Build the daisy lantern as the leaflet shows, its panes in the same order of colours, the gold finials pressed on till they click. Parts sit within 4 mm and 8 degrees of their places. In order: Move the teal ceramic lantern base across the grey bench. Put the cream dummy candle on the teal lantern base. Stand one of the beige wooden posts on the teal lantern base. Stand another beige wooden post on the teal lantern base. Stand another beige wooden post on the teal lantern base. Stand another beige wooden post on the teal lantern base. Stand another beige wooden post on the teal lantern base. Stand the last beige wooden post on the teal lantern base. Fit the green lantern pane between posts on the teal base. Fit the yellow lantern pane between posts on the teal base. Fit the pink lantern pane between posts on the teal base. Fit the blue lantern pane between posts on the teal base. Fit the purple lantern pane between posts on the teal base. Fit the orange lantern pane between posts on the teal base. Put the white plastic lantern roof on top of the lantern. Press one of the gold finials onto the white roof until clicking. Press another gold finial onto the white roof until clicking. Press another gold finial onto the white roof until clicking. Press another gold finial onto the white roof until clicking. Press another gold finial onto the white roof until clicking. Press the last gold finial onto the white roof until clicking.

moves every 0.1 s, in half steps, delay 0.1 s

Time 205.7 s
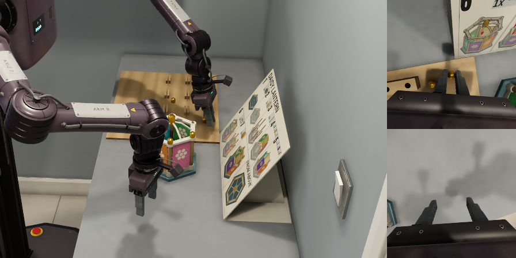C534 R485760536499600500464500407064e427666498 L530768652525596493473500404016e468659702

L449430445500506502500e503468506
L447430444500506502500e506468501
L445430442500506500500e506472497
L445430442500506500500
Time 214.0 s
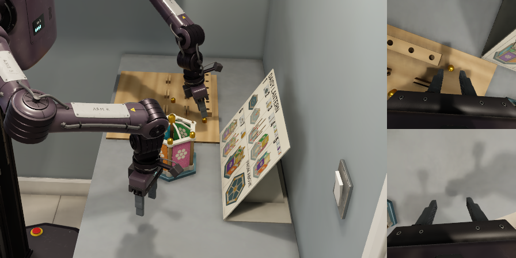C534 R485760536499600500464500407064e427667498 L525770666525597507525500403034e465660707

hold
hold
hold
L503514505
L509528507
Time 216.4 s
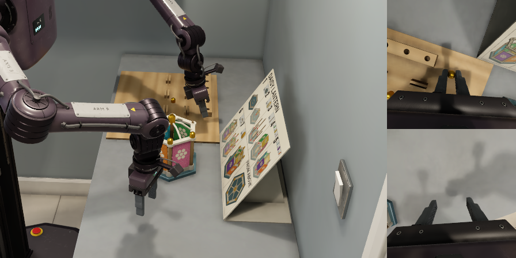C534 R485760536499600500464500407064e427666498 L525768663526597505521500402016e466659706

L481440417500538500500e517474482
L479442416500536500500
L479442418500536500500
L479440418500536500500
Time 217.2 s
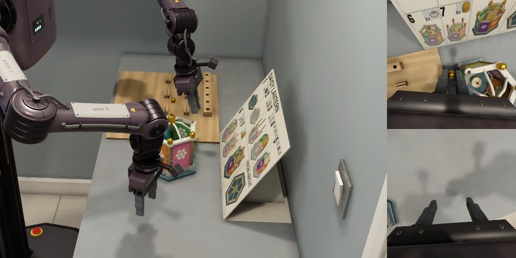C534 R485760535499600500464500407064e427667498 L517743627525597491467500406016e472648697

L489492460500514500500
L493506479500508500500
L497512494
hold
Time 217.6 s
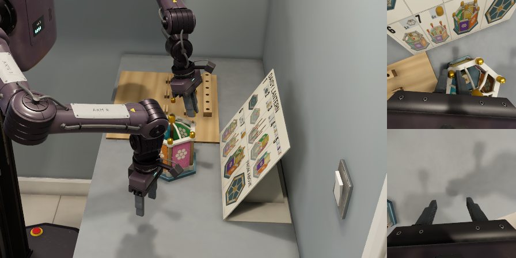C534 R485760535499600500464500407064e427667498 L515741618523597489456500410016e474648692

hold
hold
hold
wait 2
L497500504
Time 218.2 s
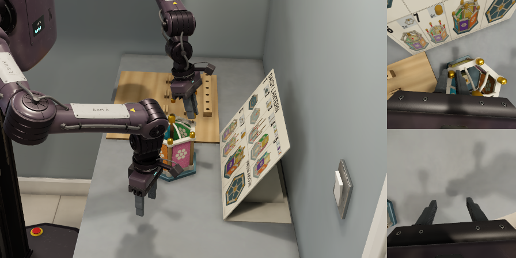C534 R485760535499600500464500407064e427667498 L515742618524597489456500410016e475648691

hold
hold
hold
L498504502
L498512502
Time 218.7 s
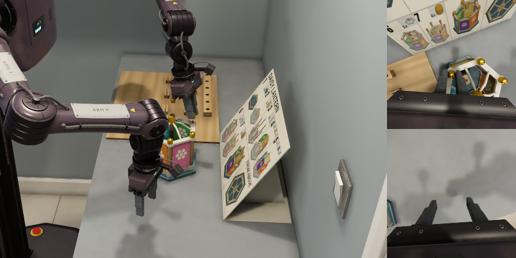C534 R485760535499600500464500407064e427667498 L515742619524597489456500410016e474648692

L498514502
L498512502
L498512502
L498512502
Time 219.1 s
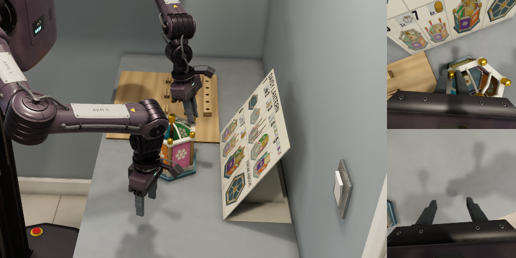C534 R485760535499600500464500407064e427667498 L515745619523597489456500410016e474650691

L500514502
L500516502
L497520504
L495526507
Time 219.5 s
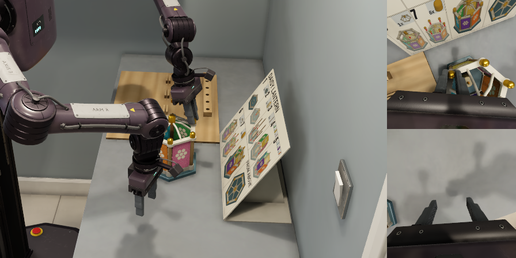C534 R485760535500600500464500407064e427667498 L516747618524596488456500410016e474651691

hold
L495524507
L495514505
L494504503
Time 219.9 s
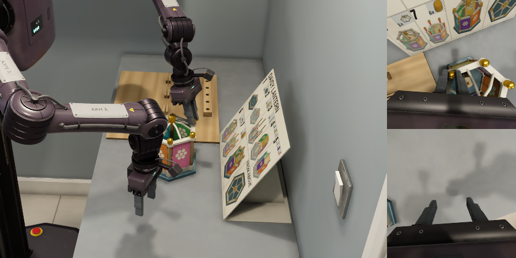C534 R485760535500600500464500407064e427667498 L516747618525596488456500410016e474651691

L495500503
hold
hold
hold
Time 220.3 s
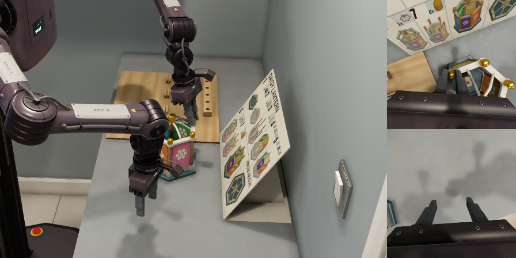C534 R485760535499600500464500407064e427667498 L516747619523597488456500410016e474651691

L496500501500500500518
hold
hold
hold
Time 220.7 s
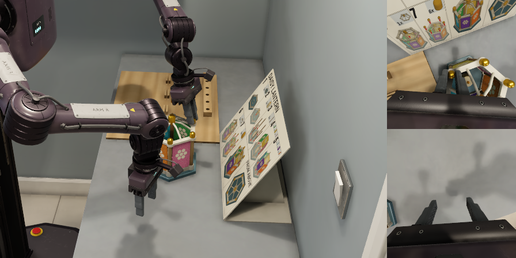C534 R485760535499600500464500407064e427667498 L515747619524596488456500410016e474651691

hold
hold
L498494502
L497470504e500482502
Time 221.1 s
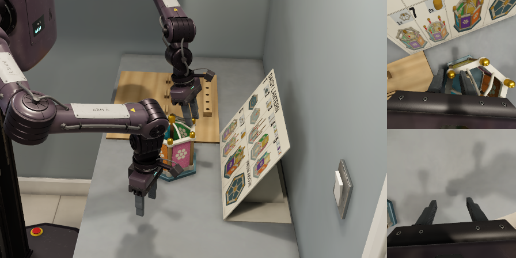C534 R485760535499600500464500407064e427667498 L515747619523597488456500410034e474651691

L496448512e498468514
L488464545
L477498580500502500500
L477516598500504500500
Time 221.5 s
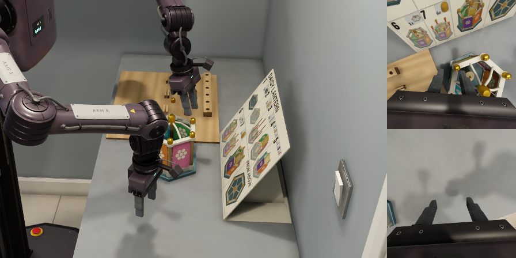C534 R485761535499600501464500407064e427667498 L514740625524596489456500410034e473647696

L476530602
L476534600500502500500e450506568
L475534597500504500500e447502563
L475534597e446500557
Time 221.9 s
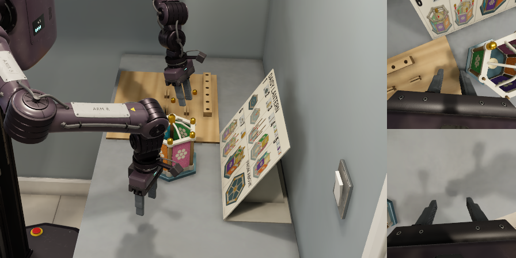C534 R485760536499600500464500407064e427667498 L509747647523596488454500411034e462648713

L475534597500502500500
L475534597500502500500
L475534597500504500500
L475534597
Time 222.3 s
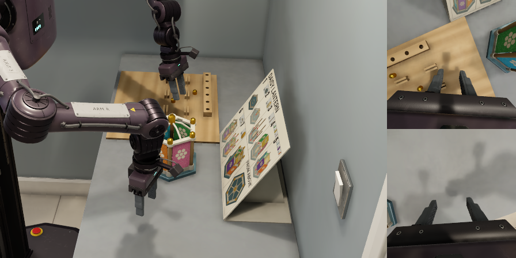C534 R485760536499600500464500407064e427666498 L503755669523597487452500412034e449648726

L475532595500502500500
L478530588500502500500
L480528574500502500500
L486528557
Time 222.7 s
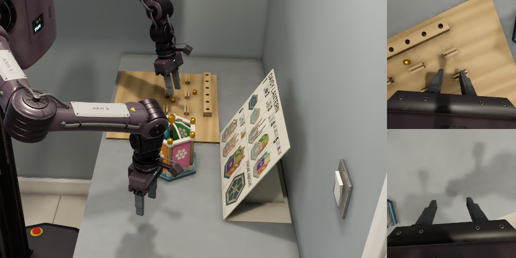C534 R485760536499600500464500407064e427666498 L499762689522597487450499413034e436649734

L488528541
L493528523
L495524509
L496514501
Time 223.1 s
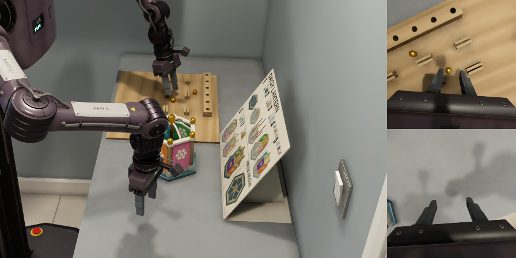C534 R485760536499600500464500407064e427666498 L497769697522597487450499413034e433650735

L498502500
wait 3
L498498498
L499498496
hold
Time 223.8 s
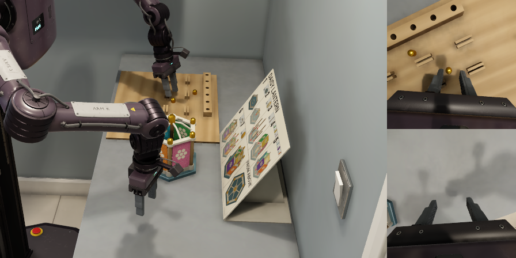C534 R485760536499600500464500407064e427666498 L497770697522597487450500413034e434650734

hold
hold
L501512504502502500500
L505526507
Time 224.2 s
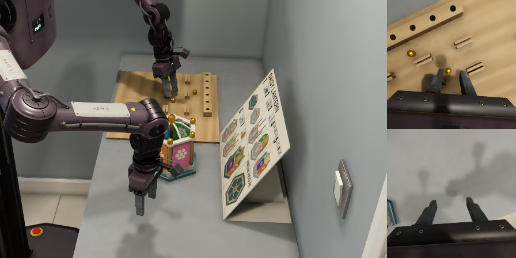C534 R485760536499600500464500407064e427666498 L497770697522597487450500413034e434650734

L505530505e528506486
L502524502
L500518500
L494516499
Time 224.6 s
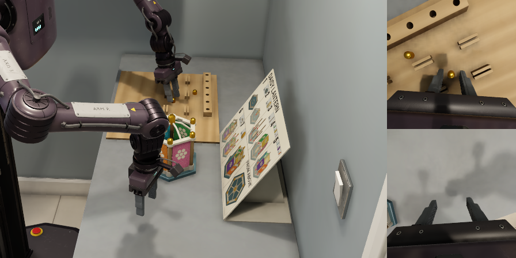C534 R485760536499600500464500407064e427667498 L499776698522597487449500414034e439652732

hold
L498500500
hold
hold
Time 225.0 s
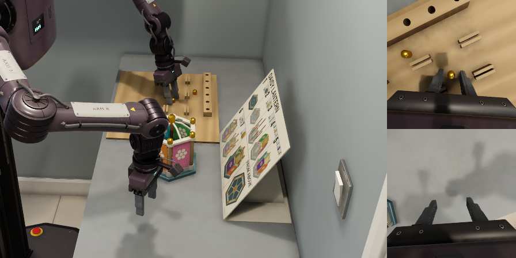C534 R485760536499600500464500407064e427667498 L498778698522597487449500414034e440653731

L498498498500500500466
hold
hold
hold
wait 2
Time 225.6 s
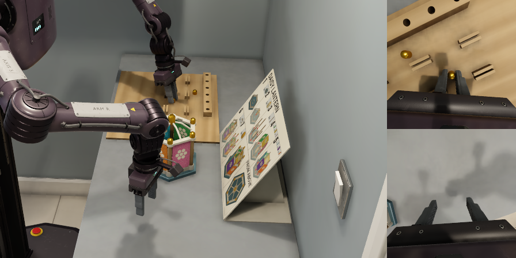C534 R485760536499600500464500407064e427667498 L498778698522597487449500414016e440653731

L496494497
L496470487
L494446473
L487444446500498500500
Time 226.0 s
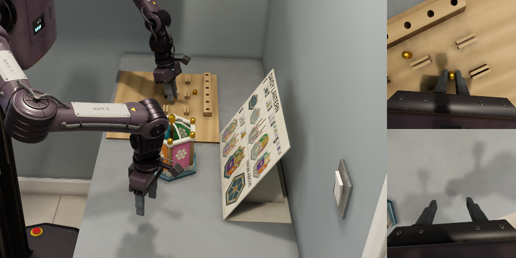C534 R485760536499600500464500407064e427667498 L498774696522597487449500414016e439652732

L481452421
L481456406500498500500
L481458401500498500500
L480458398500498500500e544496476
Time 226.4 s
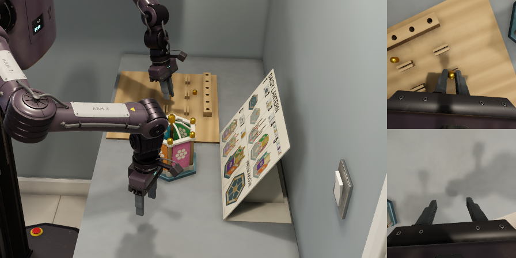C534 R485760536499600500464500407064e427667498 L494764679522597487451500413016e438650733

L477456400500496500500
L477456400
L477458400500498500500
L479456400500498500500
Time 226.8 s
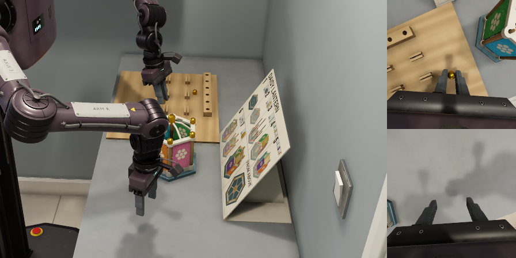C534 R485760536499600500464500407064e427666498 L490754657523597488453500412016e447650727

L479456400500496500500e572494433
L479458402
L479460406500498500500
L481466417500498502500
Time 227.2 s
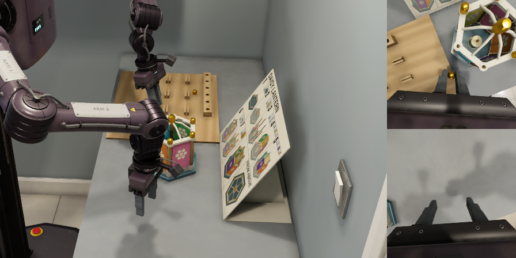C534 R485760535499600500464500407064e427666498 L486744632523597488454500411016e465649710

L483472429
L487484446500498500500
L489494460e524496455
L493506479
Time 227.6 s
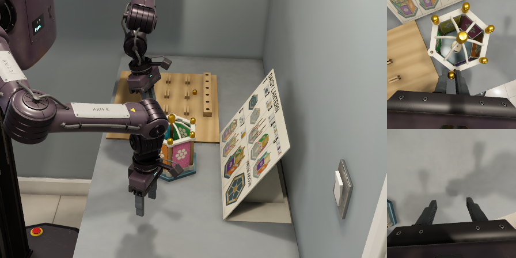C534 R485760535499600500464500407064e427666498 L483740620523597489456500410016e471649699

L497510494
L498508502
hold
hold
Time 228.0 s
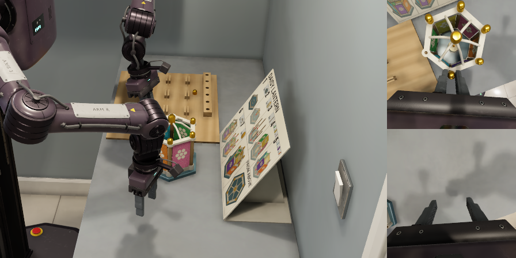C534 R485760535499600500464500407064e427667498 L483742618523597489456500410016e473650695

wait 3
L498500502
L497500504
hold
hold
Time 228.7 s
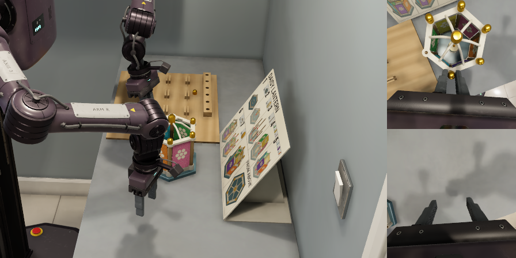C534 R485760535499600500464500407064e427667498 L483742619523597489456500410016e473650696

hold
L500506500
L500512502
L500512502
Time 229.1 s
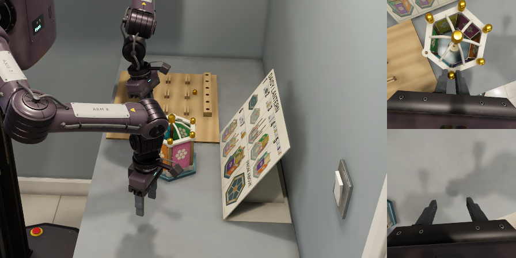C534 R485760535499600500464500407064e427667498 L483743619523597489456500410016e473650696

L498512502
L498512502
L498512502
L498514502
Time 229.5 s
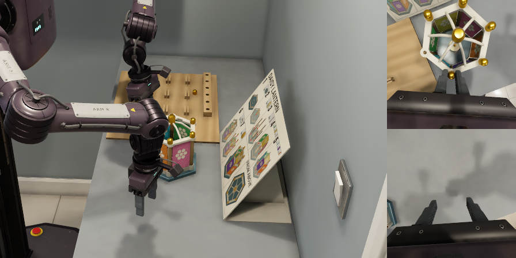C534 R485760535499600500464500407064e427667498 L483746619523597489456500410016e472652696

L500516502
L497520506
L497526508
L497526508
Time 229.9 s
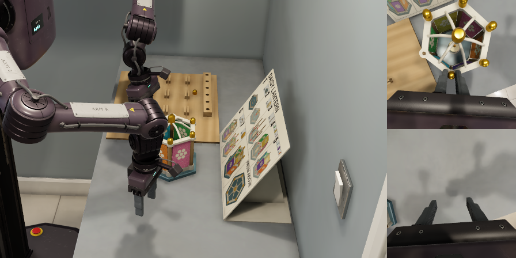C534 R485760535500600500464500407064e427666498 L483747618524596488456500410016e472653696

L497524508
L495512505
L494502503
L496500501
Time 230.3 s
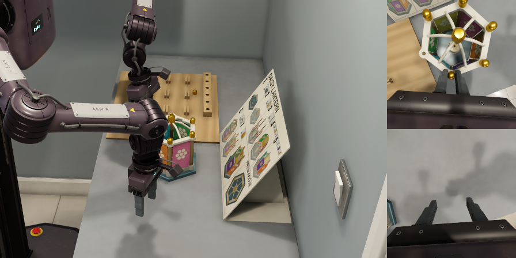C534 R485761535499600500464500407064e427667498 L483747619524596488456500410016e472653696

hold
hold
hold
hold
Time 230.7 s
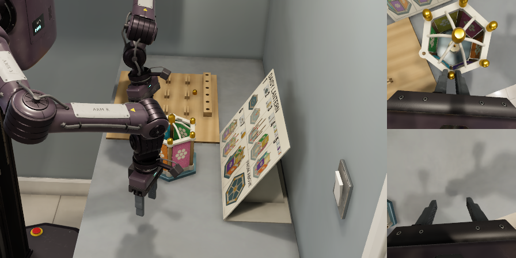C534 R485760535499600500464500407064e427667498 L483747619523597489456500410016e472653696

hold
hold
hold
L496500501500500500518
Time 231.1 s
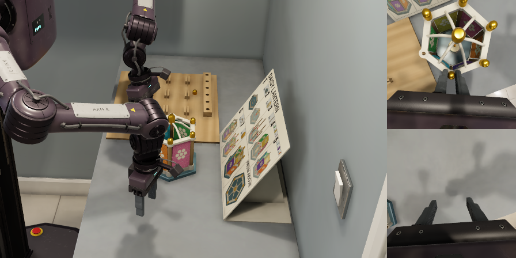C534 R485760535499600500464500407064e427666498 L483747619523597489456500410016e472653696

hold
hold
hold
hold
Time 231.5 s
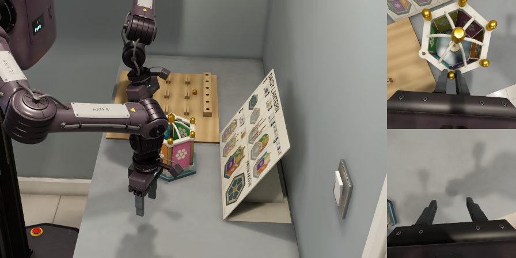C534 R485760535499600500464500407064e427666498 L483748619524596489456500410024e472653696

L500498502
L500496502
L501474506500498500500
L504448517e496466514
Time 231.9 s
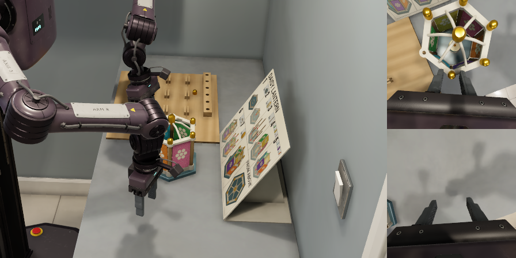C534 R485760535499600500464500407064e427667498 L483747619523597489456500410034e472653696

L514456544500492500500
L524484576500482500500
L531510597500478500500
L534524604500478500500
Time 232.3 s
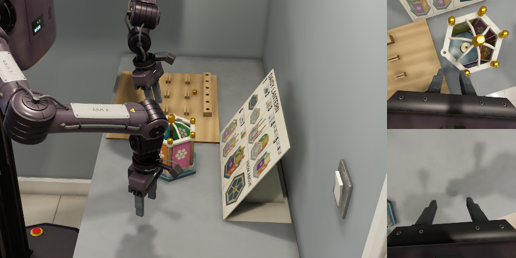C534 R485760535499600501464500407064e427667498 L487740631524597491464500407034e468648705

L534530604500478500500
L535530602500476500500e452496554
L535530602500476500500
L535528602500478498500
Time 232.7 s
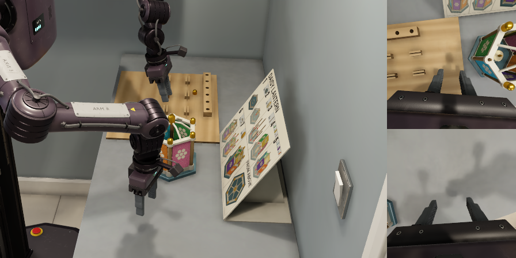C534 R485760536499600500464500407064e427666498 L496748656525597496483500401034e454648722

L533530601500478500500
L535528602500476500500
L535528602500476498500
L535528602500478498500
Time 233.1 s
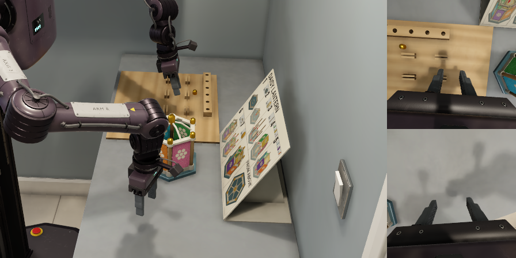C534 R485760536499600500464500407064e427666498 L504754679526597500501500400034e444649729

L533528601500478500500e489500507
L533528599500478500500
L532526591500478498500
L527526582500480498500
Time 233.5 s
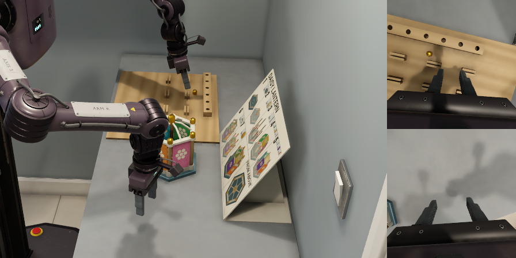C534 R485760536499600500464500407064e427666498 L511760698525597504516500401034e442649730

L521524565500486500500
L516526549502490500500
L510526530
L502526514
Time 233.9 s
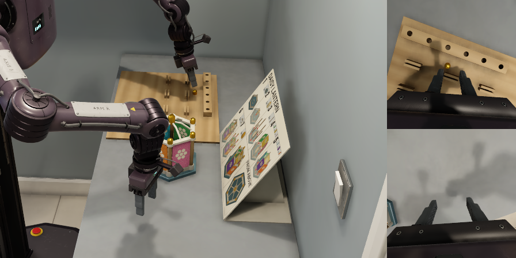C534 R485760536499600500464500407064e427666498 L516767712525597507525500403034e443652729

L500514502
L496504499
hold
hold
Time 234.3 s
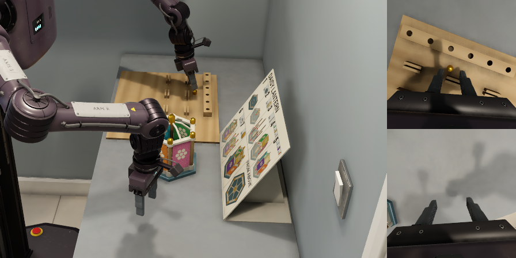C534 R485760536499600500464500407064e427666498 L516770713525597507525500403034e444654728

hold
hold
hold
L499496496
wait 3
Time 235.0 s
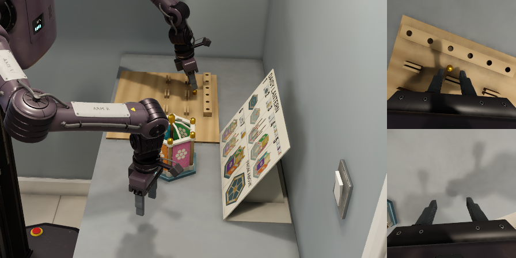C534 R485760536499600500464500407064e427666498 L516770713525597507525500403034e444653728

L503512505
L509526509e525510481
L505530507
L504522503
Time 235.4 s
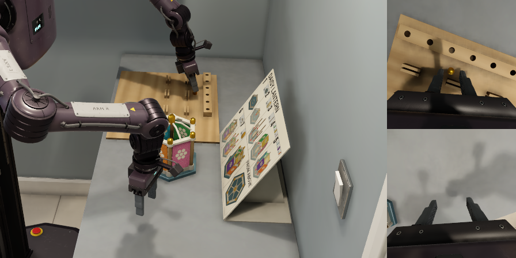C534 R485760536499600500464500407064e427666498 L518774714525597507525500403034e447655727

L498520500
L496514497
L496508497
hold
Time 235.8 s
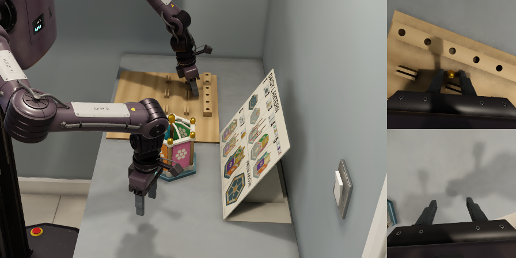C534 R485760536499600500464500407064e427666498 L518778714525597507525500403034e449657725

L498498500
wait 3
L496496499500500500466
hold
L498498498
hold
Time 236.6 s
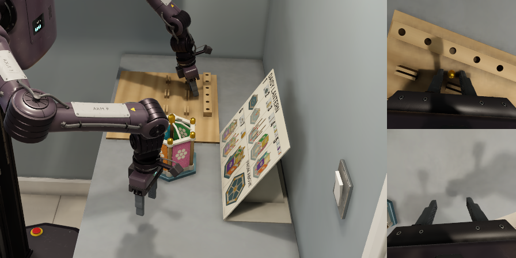C534 R485760536499600500464500407064e427666498 L518778714525597507525500403034e449657725

hold
hold
hold
hold
L497482495
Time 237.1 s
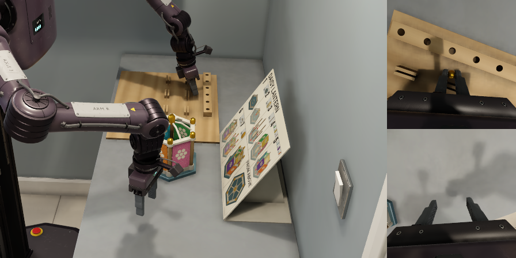C534 R485760536499600500464500407064e427666498 L518778714525597507525500403015e449657724

L495454489
L492440471500504500500
L486446444500512500500
L481456419500518500500
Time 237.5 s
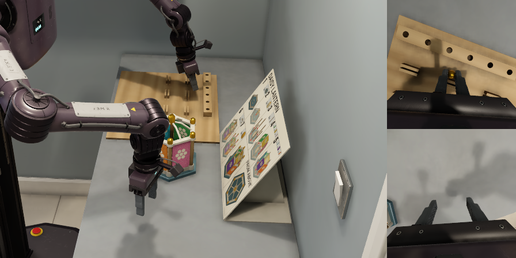C534 R485760536499600500464500407064e427666498 L517771711525597506524500403015e446654727

L479462406500522500500e508484497
L477462402500524500500
L477462400500526500500
L475464400500524500500
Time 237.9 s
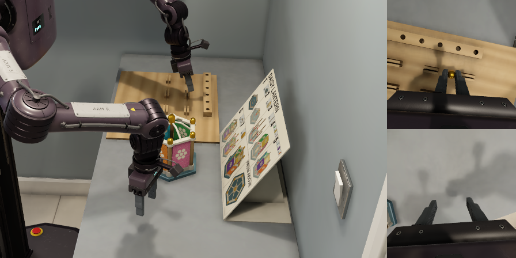C534 R485760536499600500464500407064e427667498 L513762692526596502509500400015e446650728

L475462400500524500500
L475462400500524502500e536494473
L477464400500524502500e541494467
L477464400500524500500e544492462
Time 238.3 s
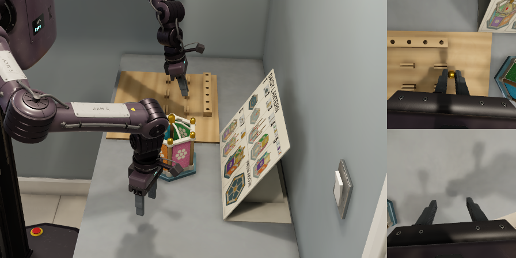C534 R485760536499600500464500407064e427667498 L508754670526597497490500401015e451649724

L475464400500524500500
L475462404500524500500
L477464406500524500500
L479468414500522500500
